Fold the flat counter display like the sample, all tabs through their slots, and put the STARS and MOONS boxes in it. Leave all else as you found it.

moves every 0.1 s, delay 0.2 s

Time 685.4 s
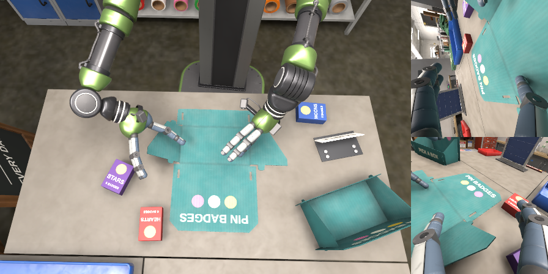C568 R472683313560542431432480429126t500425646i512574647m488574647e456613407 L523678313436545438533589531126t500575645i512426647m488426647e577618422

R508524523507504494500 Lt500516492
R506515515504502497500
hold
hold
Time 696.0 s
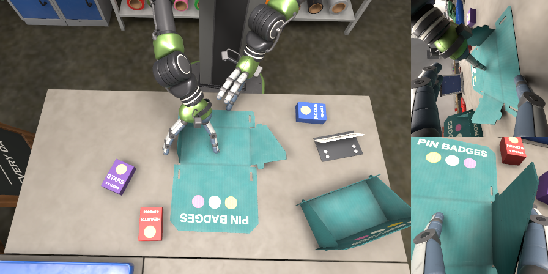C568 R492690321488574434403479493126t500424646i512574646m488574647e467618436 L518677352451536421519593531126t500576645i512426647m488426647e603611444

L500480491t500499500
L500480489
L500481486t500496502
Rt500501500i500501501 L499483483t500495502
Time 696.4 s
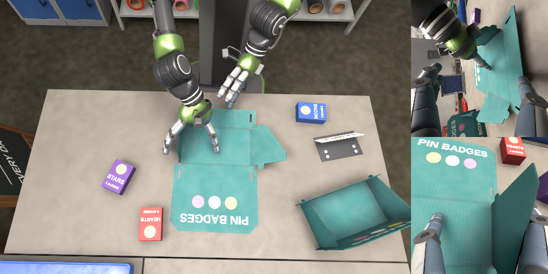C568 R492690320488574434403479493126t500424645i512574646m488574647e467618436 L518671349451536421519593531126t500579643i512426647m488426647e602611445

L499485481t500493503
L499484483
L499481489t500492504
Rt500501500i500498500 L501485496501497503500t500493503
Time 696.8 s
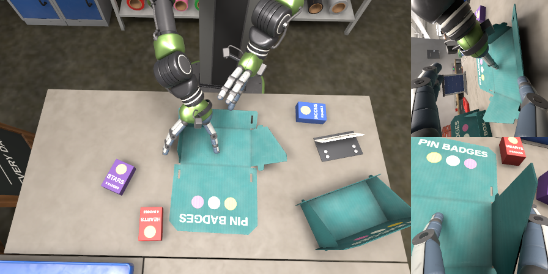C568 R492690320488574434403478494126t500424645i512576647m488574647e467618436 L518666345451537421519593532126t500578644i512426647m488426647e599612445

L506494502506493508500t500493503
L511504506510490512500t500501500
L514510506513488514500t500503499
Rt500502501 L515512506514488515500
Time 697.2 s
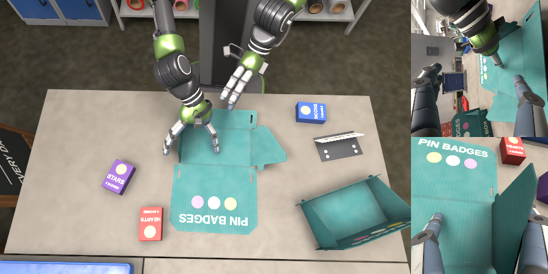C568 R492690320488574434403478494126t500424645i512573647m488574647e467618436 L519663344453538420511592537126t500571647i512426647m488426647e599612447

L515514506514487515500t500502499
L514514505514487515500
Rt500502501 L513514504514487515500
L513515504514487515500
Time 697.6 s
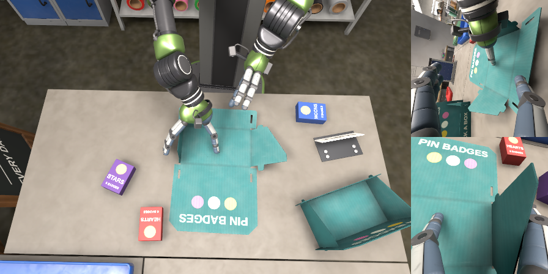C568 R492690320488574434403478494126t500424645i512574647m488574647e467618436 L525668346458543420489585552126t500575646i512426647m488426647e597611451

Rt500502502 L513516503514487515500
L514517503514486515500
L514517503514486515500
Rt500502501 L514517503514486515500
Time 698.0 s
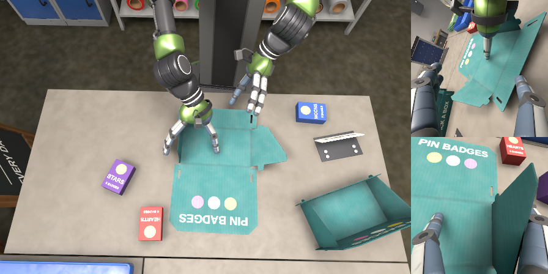C568 R492690320488574434403479494126t500424646i512574647m488574647e467618436 L529673347462549422467572561126t500575646i512426647m488426647e594610454

L513517503514487515500
L513517502514487515500
L513517502514487515500
Rt500503500 L513517502514486515500
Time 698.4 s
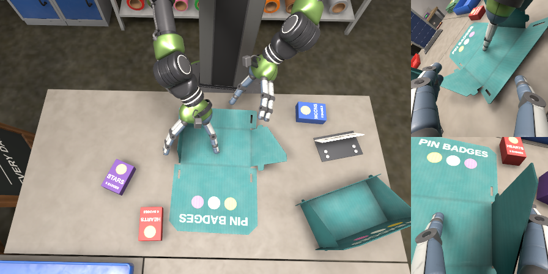C568 R492690320488574434403479493126t500425646i512574647m488574647e467618436 L533678348465555424449557564126t500575646i512426647m488426647e590610455

Ri500501500 L512518503514486515500
L511518503514486515500
L510519503513486515500
L506519501513487516500
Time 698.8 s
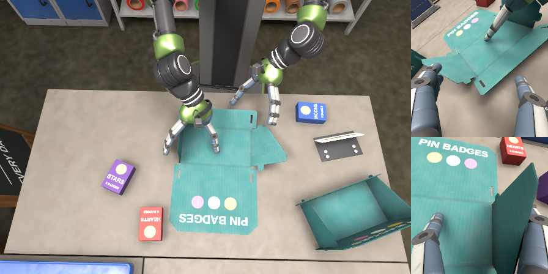C568 R492690320488574434403479494126t500425645i512575646m488574647e467618436 L538685349467562429429533562126t500575646i512426647m488426647e583611455

R498506503i500499500 L501520499514488516500
L498517497512490513500
Rt500503502i500499500 L498511497507494508500
hold
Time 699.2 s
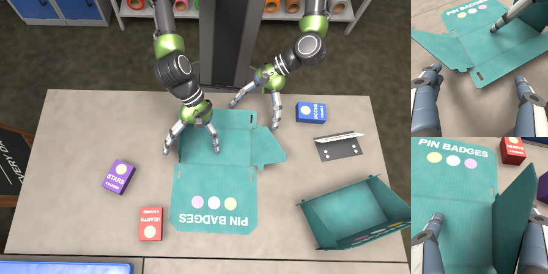C568 R492690320488574434403479494126t500425645i512574647m488574647e467618436 L539691348465566434417511554126t500575646i512426647m488426647e580612452

hold
hold
hold
R498509503 L496498491500501500500
R498511503 L492496483
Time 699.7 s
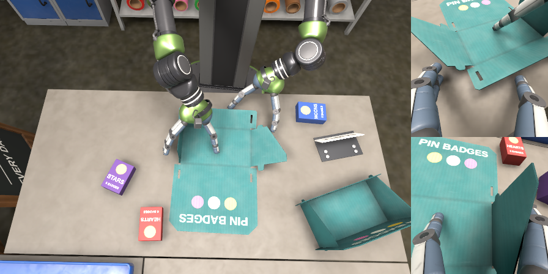C568 R492690320488574434403479493126t500425645i512574647m488574647e467618436 L539693348465567435415507552126t500575646i512426647m488426647e579613451

L485493481500502500500
L480492486
L477490488
L476490490
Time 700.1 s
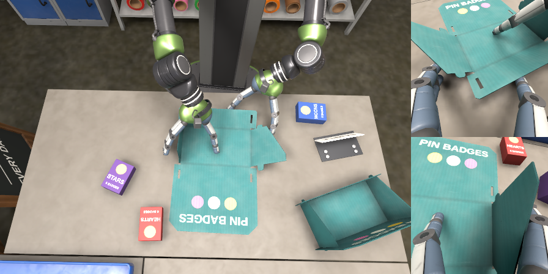C568 R492691320489574434402480493126t500425645i512574646m488574647e467618436 L536691344464567435416507554126t500575646i512426646m488426647e581614446

L477490491
L479491491
L485490489
L491489488
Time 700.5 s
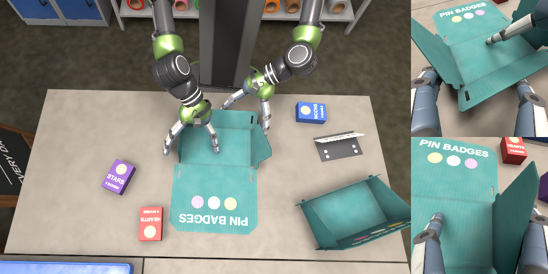C568 R492691320489574434402480493126t500425645i512574646m488574647e467618436 L528688341464567435416507554126t500575646i512426646m488426647e583615443

L496489486
L498490485
L499492485i500501501
Rt500504502 L500494485
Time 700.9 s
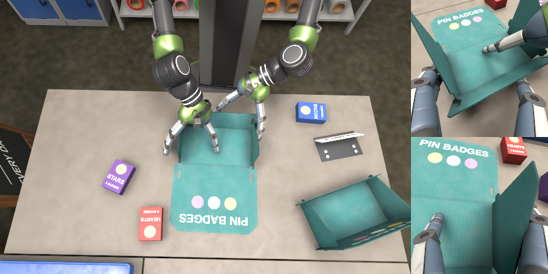C568 R492691320490574434402480493126t500425645i512574646m488574647e467618436 L525685337464567435416507554126t500575646i512425646m488426647e583615441

L500497487i500502501
R499510503 L500499488
Ri500500501 L500499490500499500500
Rt500503501 L500499491t500496502i500502500
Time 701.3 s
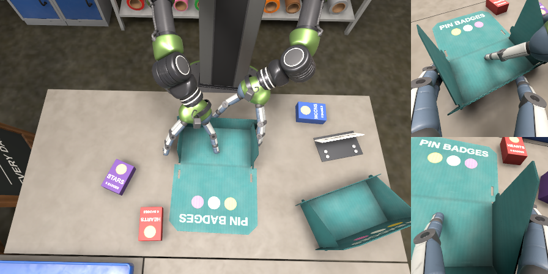C568 R492691320490574434402480493126t500425646i512574646m488574647e467618436 L525683334463567436417507555126t500578644i512425647m488426647e582616438

L500499492t500494502
Lt500492503
Rt500502500i500498500
Lt500490504
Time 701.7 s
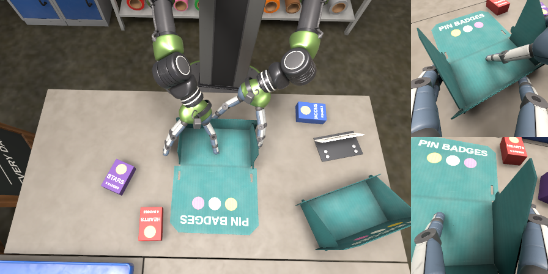C568 R492691320489574434402480494126t500426646i512575647m488574647e467618436 L525683332463567436417507555126t500580643i512426646m488426647e581616436

Rt500501500
L500499496t500489505
Lt500489505
Ri500501500 L500499495t500488505
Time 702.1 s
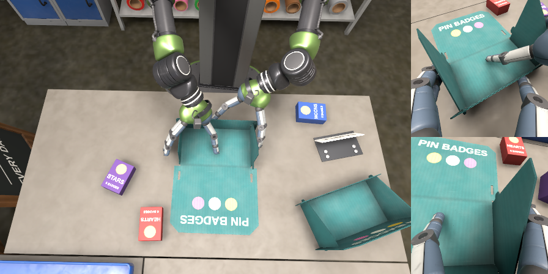C568 R492691320489574434402480494126t500426645i512573647m488574647e467618436 L525683332463567436417507555126t500579643i512426646m488426647e581616436

R498511504t500501501 L499499494500497501500t500488505
R498512504 L499499493t500488505
Lt500488505i500502501
Rt500500501 Lt500488505
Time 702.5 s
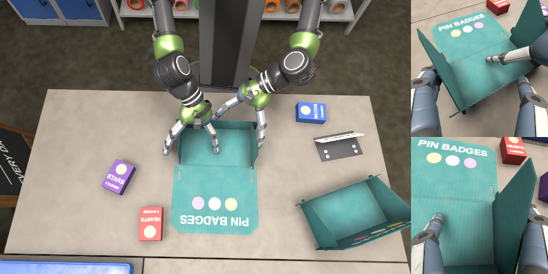C568 R492691320489574433402480494126t500426646i512574647m488574647e467618436 L525683332463567436416506555126t500577645i512426646m488426647e581616436

Lt500487505
L500499493499497500500i500503502
hold
Rt500500499
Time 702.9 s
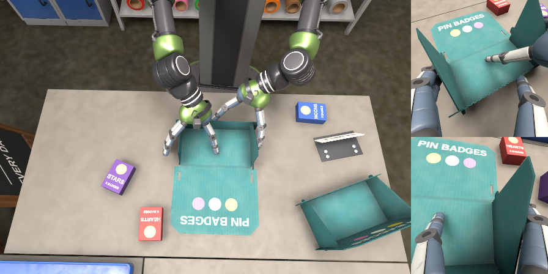C568 R492691320489574433402481494126t500426647i512574647m488574647e467618436 L524683332463568436416506555126t500576645i512425646m488426647e581616436

Lt500487504
L501499495
L505498502t500486504i500504501
L509495509499498500500
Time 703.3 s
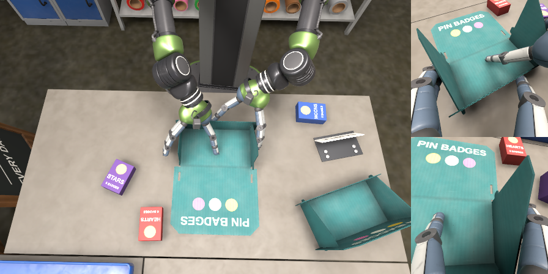C568 R492691320489574433402481495126t500426646i512574647m488574647e467618436 L524683332464568436416506554126t500576645i512425647m488426647e581616436

L512485507496502499500
Rt500499500 L513476500493506497500i500501500
L511470485489510494500t500496502i500498499
L509470472487513492500t500499501
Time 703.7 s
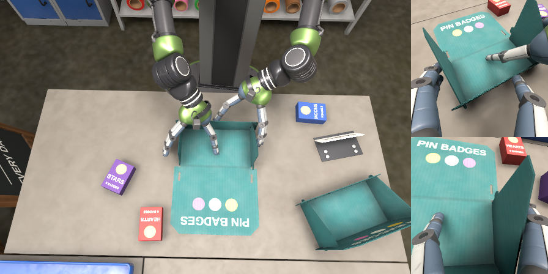C568 R492691319489574433402481494126t500425645i512574647m488574647e467618436 L527680333463566435417508555122t500567648i512429648m488426647e582616440

L505475461485514490500t500508498
L502481455485515489500t500510497
Rt500499499 L498487451485515489500t500509497i500499500
L496490450485515489500t500505498
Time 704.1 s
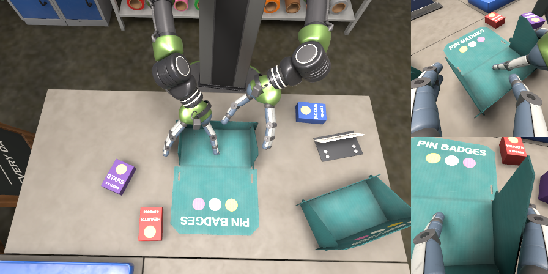C568 R492691320489574433402481494126t500425646i512574647m488574647e467618436 L529672326460560431425522563122t500566649i512427647m488426647e580616436

L493492449485515489500
L492493449485516488500
L491494449485516488500
L492494450485515488500
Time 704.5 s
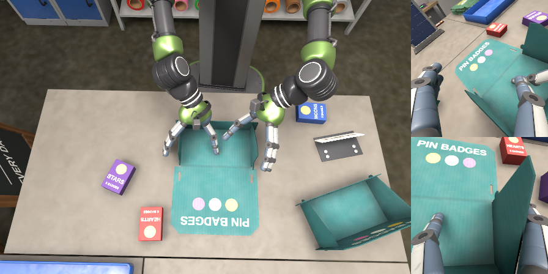C568 R492691319489574433402481494126t500425645i512574647m488574647e467618436 L527668308454552428443544569126t500575646i512426647m488426647e577618417

Rt500499500 L494496454485515488500
L498497458485515488500
L502500463485515489500
L506502468485515489500
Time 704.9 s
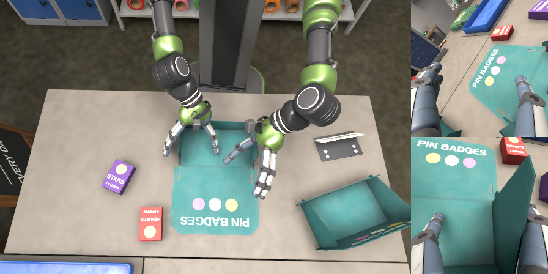C568 R492691319490574433402481494126t500425645i512574647m488574647e467618436 L525666292448547428462563568126t500575646i512426647m488426647e574616402

L510504474485515489500
Rt500499500 L513506478485515488500
L516507482485515488500
L518508485485516488500
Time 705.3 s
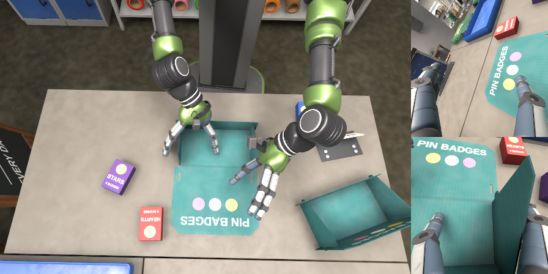C568 R492691319490574433402481494126t500425645i512574647m488574647e467618436 L526667281441541431482577561126t500575646i512426647m488426647e573613392

L519509487485516489500
L519510489485516489500
L519510490485515489500
L517510491485515488500
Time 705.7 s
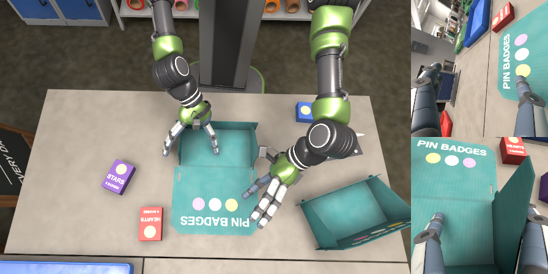C568 R492691319490574433402481494126t500425646i512574647m488574647e467618436 L532669276434537435503588548126t500575646i512426647m488426647e575611386

L514510493485515488500
L509510495486515489500
L506508498490511492500
L503504499
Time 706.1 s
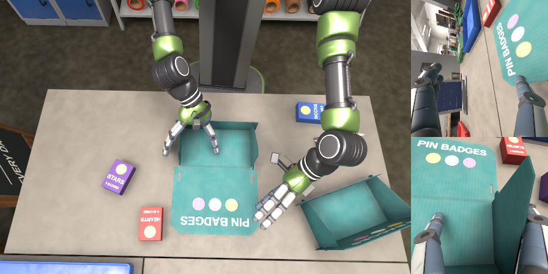C568 R492691319490574433402481494126t500425646i512574647m488574647e467618436 L537673273427535441521593530126t500575646i512426647m488426647e576609382

hold
hold
Rt500498499
hold
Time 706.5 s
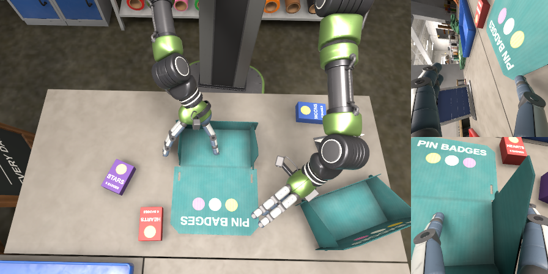C568 R492691319490574433402481494126t500425646i512574647m488574647e467618436 L538674273425535444528594521126t500575646i512426647m488426647e576609381

L500503501
L500507501
L501511500499500500500
L501511500
L498508500
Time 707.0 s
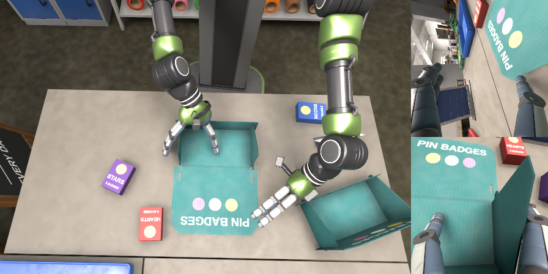C568 R492691319490574433402481494126t500425645i512574647m488574647e467618436 L538676273425535444528594521126t500575646i512426647m488426647e576608380

L493504500
L491499501
L493494501t500502499
L498492501
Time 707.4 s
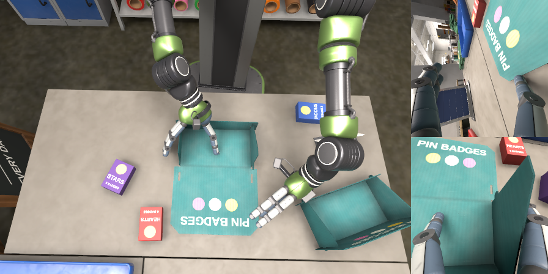C568 R492691320489574433402481494126t500425646i512574647m488574647e467618436 L536678272425535444529594521126t500574646i512426647m488426647e576608379

L503494501
L506500502
L505506501
L501508501
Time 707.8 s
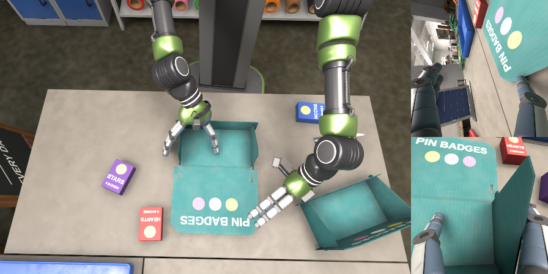C568 R492691319490574433402481494126t500425645i512574647m488574647e467618436 L537676273425535444529594520126t500576645i512426647m488426647e576608381

L496506500
L493501500
L494497501
L495488502
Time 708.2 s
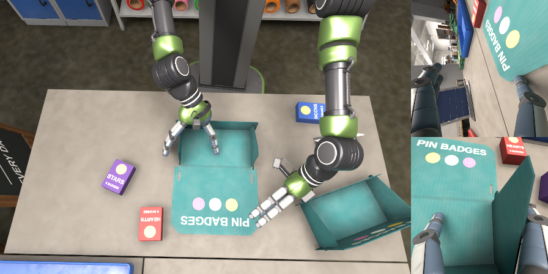C568 R492691320489574433402481494126t500425645i512574647m488574647e467618436 L536678273425535444529594521126t500574646i512426647m488426647e576608380

L496477504
L497467507
L497462511
L497461515
